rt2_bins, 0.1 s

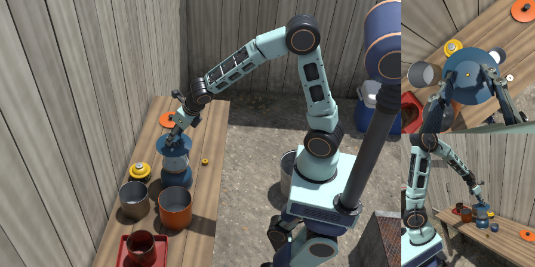R 552 1 266, 42 -11 -90, -26 -96 0, 56. Base. Camera 147 981 1236, 22 -71 -67, -96 -29 -1

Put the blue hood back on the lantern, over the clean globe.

0 128 128 127 128 128 128 163 128 128 128
